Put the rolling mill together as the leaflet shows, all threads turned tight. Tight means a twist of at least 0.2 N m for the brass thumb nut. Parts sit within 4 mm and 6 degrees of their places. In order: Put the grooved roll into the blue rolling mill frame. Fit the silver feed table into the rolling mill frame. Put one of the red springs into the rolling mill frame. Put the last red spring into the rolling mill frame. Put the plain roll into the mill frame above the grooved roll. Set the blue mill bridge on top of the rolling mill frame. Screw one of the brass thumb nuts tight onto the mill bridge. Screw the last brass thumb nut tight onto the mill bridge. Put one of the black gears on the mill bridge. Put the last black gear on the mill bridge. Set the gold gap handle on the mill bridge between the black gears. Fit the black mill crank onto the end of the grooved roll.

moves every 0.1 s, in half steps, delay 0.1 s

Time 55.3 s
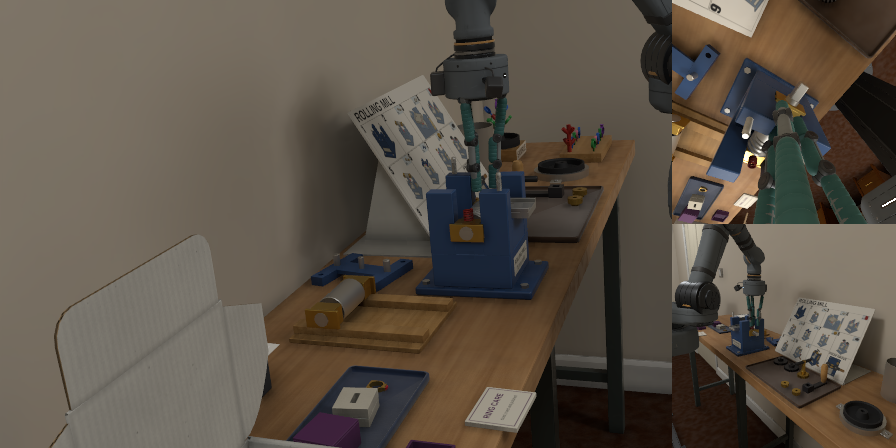C516 R547589596498600496562504578022e600487605

R498452499
R500454500
R500470500
hold
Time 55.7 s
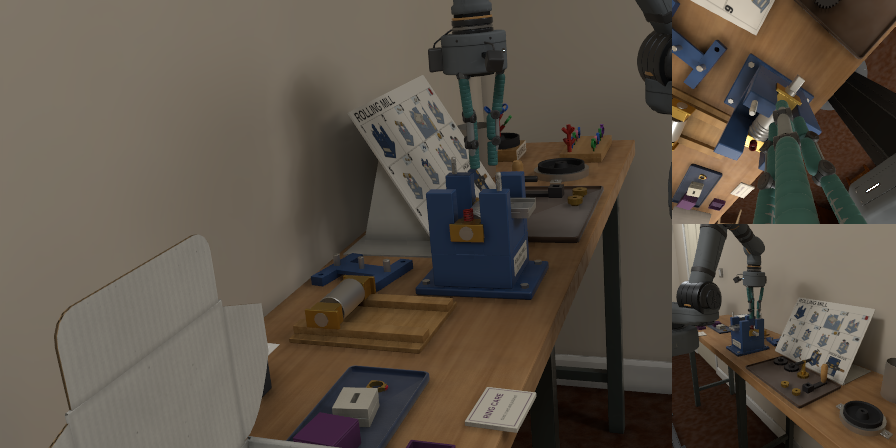C516 R547579596498600496559505580023e603485605

hold
hold
R496482498500502500540
R488466493500506500540
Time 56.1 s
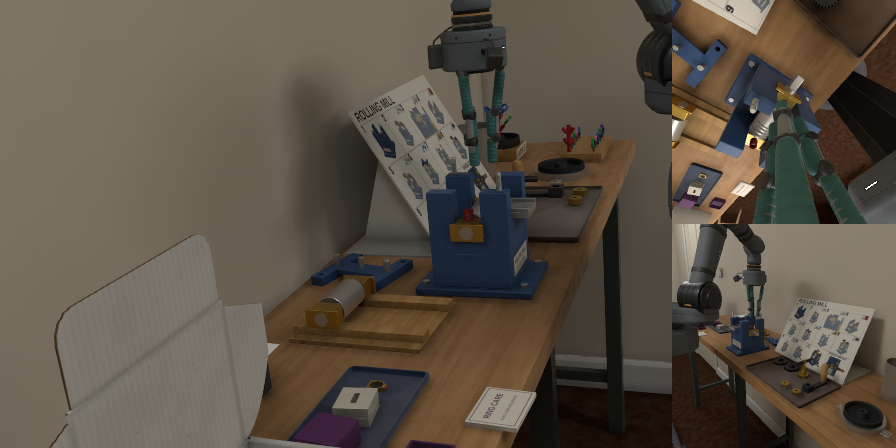C516 R547578596499600496559504580023e603485605

R470472484500518500540
R451490472501528498540
R441506466501534498540
R437516465501536498540
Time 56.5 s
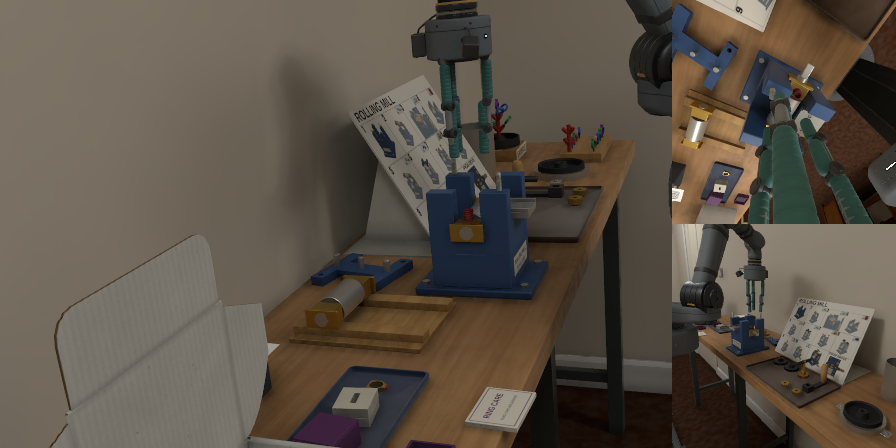C516 R539573592498600496571504570048e598485603

R439518465502536501540e440530477
R436518466502536501537
R439518465500536500500
R437518465500538500500
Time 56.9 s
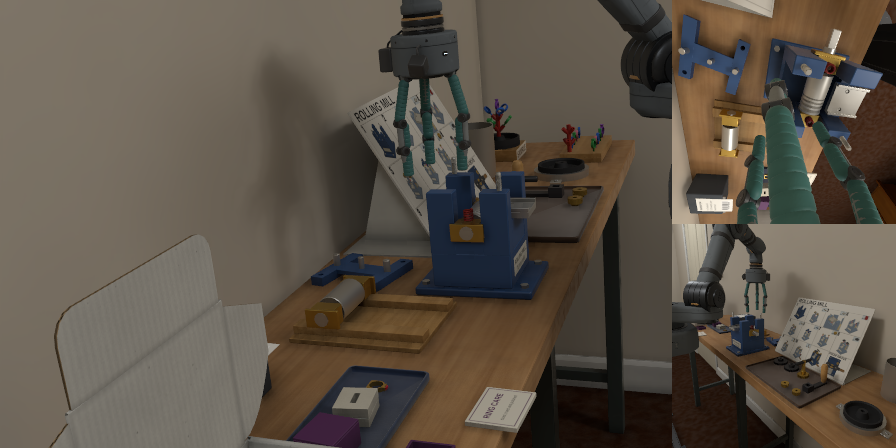C516 R525577584499600497588502548084e584491598

R437518465502538501500
R436518466501536503500
R437518465501536503500
R437518465502536501500
